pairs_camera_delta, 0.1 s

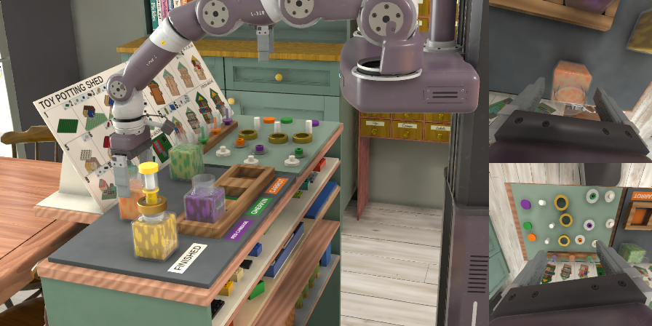R 60 -304 1900, 5 93 36, -15 36 -92, 94. L -242 44 1533, 4 93 36, -36 35 -87, 94. Base. Camera 1534, -4 -93 -36

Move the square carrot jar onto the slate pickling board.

R: position x=+0 y=+0 z=+0 rotation rx=+0.0 ry=+0.0 rz=+0.1 | L: position x=+1 y=+19 z=+8 rotation rx=+0.1 ry=-0.1 rz=+0.3 | base forward=+0 left=+0 turn_left=+0.0
